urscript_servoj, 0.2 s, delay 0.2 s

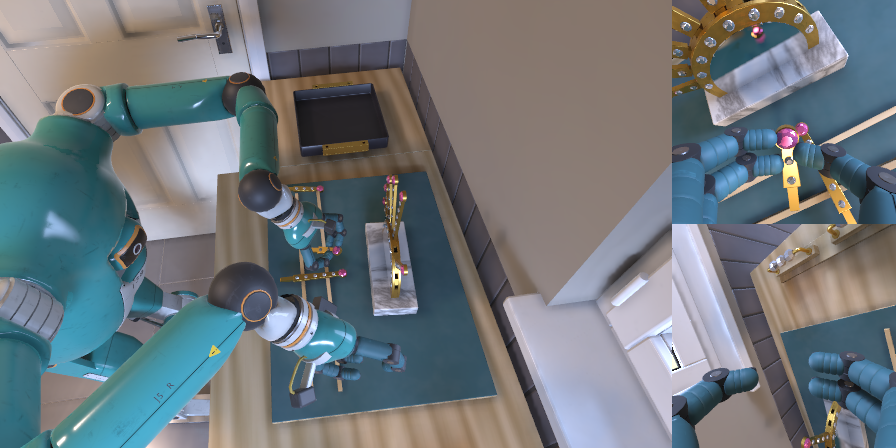R joints 143 92 -98 107 82 -74 -116, 598 -350 260, 62 -15 -77, -73 26 -64, 40, tips 0 -29 129, 12 28 131, -12 28 130. L joints 114 32 -69 95 61 -93 143, 567 -52 100, 52 -1 -86, -47 -84 -27, 9, tips 0 16 130, 12 -14 130, -12 -7 131. Torso joints 396. Base. Camera 538 -531 853, 4 59 -81, 100 -10 -2
servoj([2.4924, 1.6072, -1.7111, 1.8624, 1.4243, -1.2959, -2.0285]) # right
rq_move(175) # right
set_thumb([0.000, -0.029, 0.129]) # right
set_index([0.012, 0.028, 0.131]) # right
set_middle([-0.012, 0.028, 0.130]) # right
servoj([1.9885, 0.5541, -1.2055, 1.6576, 1.0698, -1.6204, 2.4930]) # left
rq_move(237) # left
set_thumb([0.000, 0.016, 0.130]) # left
set_index([0.012, -0.014, 0.130]) # left
set_middle([-0.012, -0.007, 0.131]) # left
set_torso([0.396])
set_base([0.000, 0.000, 0.0000])

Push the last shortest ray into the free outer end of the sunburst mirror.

servoj([2.4939, 1.6077, -1.7100, 1.8619, 1.4252, -1.2968, -2.0296]) # right
rq_move(174) # right
set_index([0.012, 0.028, 0.130]) # right
servoj([2.0840, 0.3982, -1.4059, 1.6073, 0.7538, -1.5220, 2.3996]) # left
rq_move(255) # left
set_thumb([0.000, 0.007, 0.125]) # left
set_index([0.012, -0.008, 0.128]) # left
set_middle([-0.012, -0.001, 0.126]) # left
set_base([0.000, 0.000, -0.0002])
